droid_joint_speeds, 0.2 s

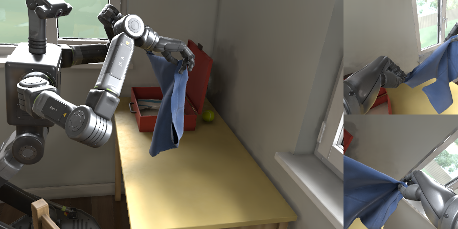R joints 96 60 -39 107 70 -89 27, 500 -306 483, 42 4 -91, 89 18 42, 0, tips 22 64 115, 21 86 129, 4 43 124, -13 69 122, -27 71 110. L joints 91 23 -40 121 52 -97 75, 446 5 463, 32 -50 -80, -90 8 -42, 0, tips 15 -43 124, 24 -48 125, 5 -48 127, -13 -47 122, -28 -49 109. Torso joints 246. Base. Camera 225 -1330 818, 22 88 -43, 97 -21 8

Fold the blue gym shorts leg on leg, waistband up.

[0.00, 0.00, 0.00, 0.00, 0.00, 0.00, 0.00, 1.00, 0.000, 0.000, 0.000, 0.000, 0.000, 0.000, 0.000, 0.000, 0.000, 0.000, 0.000, 0.000, 0.000, 0.000, 0.000, 0.00, 0.00, 0.00, 0.00, 0.00, 0.00, 0.00, 1.00, 0.000, 0.000, 0.000, 0.000, 0.000, 0.000, 0.000, 0.000, 0.000, 0.000, 0.000, 0.000, 0.000, 0.000, 0.000, 0.000, 0.000, 0.000, 0.00]
